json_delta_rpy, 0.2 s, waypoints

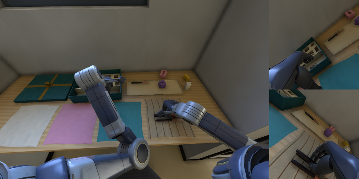R 392 -201 884, 0 1 -100, 100 3 0, 8, tips 15 35 124, 20 57 125, 4 57 125, -12 55 121, -28 54 109. L 481 113 989, 0 0 -100, -100 0 0, 96, tips 15 12 123, 21 -106 124, 4 -106 125, -13 -107 122, -28 -104 102. Base. Camera 111 -6 1417, 67 -3 -74, -5 -100 0

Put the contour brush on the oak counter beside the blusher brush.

{"right": {"position": {"x": -6.5, "y": -2.0, "z": -14.0}, "rotation": {"roll": -0.1, "pitch": 0.3, "yaw": 0.0}, "grip": 0.00, "thumb": {"thumb_x": 0.4, "thumb_y": 8.5, "thumb_z": -2.6}, "index": {"index_x": 0.5, "index_y": -4.1, "index_z": -1.0}, "middle": {"middle_x": 0.2, "middle_y": -2.7, "middle_z": -1.1}, "ring": {"ring_x": -1.0, "ring_y": 0.0, "ring_z": 0.0}, "little": {"little_x": 0.1, "little_y": 0.0, "little_z": 0.0}}, "left": {"position": {"x": 0.7, "y": 0.3, "z": -0.2}}}
